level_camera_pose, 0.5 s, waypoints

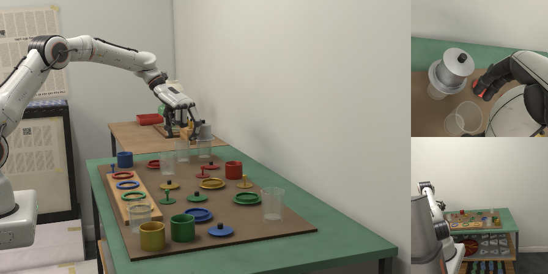R -101 371 1809, 0 100 1, 89 1 -45, 74, tips 21 19 177, 34 114 178, 9 114 178, -14 57 94, -30 55 85. Base. Camera 1270, -1 21 98, 100 3 0
R475593702500600501589501455074t500500500i500500500m500500500r500500500l500500500 B500500500

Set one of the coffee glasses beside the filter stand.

R475601702499600500589500454058t500508500i500491500m500490500r500500499
